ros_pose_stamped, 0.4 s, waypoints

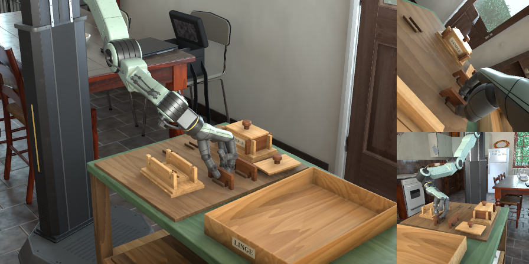R 755 -137 53, 32 -4 -95, 25 97 4, 10, tips 20 39 149, 30 69 150, 8 68 150, -13 48 79. Base. Camera 1750 -1532 913, -56 73 -39, 79 61 0
pose: {position: {x: 0.7554, y: -0.1370, z: 0.0530}, orientation: {x: 0.126, y: 0.979, z: 0.001, w: 0.163}}
gripper: {position: 0.0099}
thumb: {thumb_x: 0.0196, thumb_y: 0.0394, thumb_z: 0.1492}
index: {index_x: 0.0305, index_y: 0.0685, index_z: 0.1503}
middle: {middle_x: 0.0080, middle_y: 0.0685, middle_z: 0.1503}
ring: {ring_x: -0.0132, ring_y: 0.0484, ring_z: 0.0793}
base: {forward: 0.0000, left: 0.0000, turn_left: 0.000}

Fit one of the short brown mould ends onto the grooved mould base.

pose: {position: {x: 0.7555, y: -0.1371, z: 0.0489}, orientation: {x: 0.126, y: 0.978, z: 0.001, w: 0.164}}
gripper: {position: 0.0000}
thumb: {thumb_x: 0.0213, thumb_y: 0.0548, thumb_z: 0.1448}
index: {index_x: 0.0289, index_y: 0.0596, index_z: 0.1480}
middle: {middle_x: 0.0071, middle_y: 0.0606, middle_z: 0.1471}
ring: {ring_x: -0.0132, ring_y: 0.0484, ring_z: 0.0773}
